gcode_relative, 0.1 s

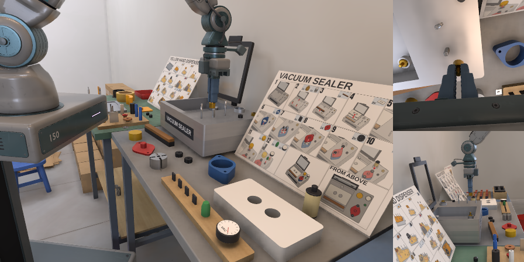R 520 206 178, 1 0 -100, 51 -86 0, 7. Camera 559 -583 337, -10 94 -32, 99 12 3

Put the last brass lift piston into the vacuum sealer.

G91 G1 X-15.8 Y20.7 Z2.2 A0.0 B-0.2 C0.6 S0.3
